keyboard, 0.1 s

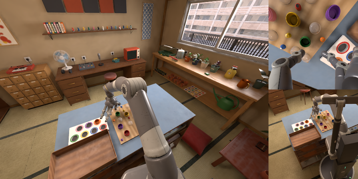R -211 753 628, -2 100 -2, -51 -3 -86, 53, tips 0 -40 176, 30 124 157, 0 37 178, -30 124 157. Base. Camera 854, 0 61 79, 100 0 0

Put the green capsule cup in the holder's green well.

> d9 f1 w4
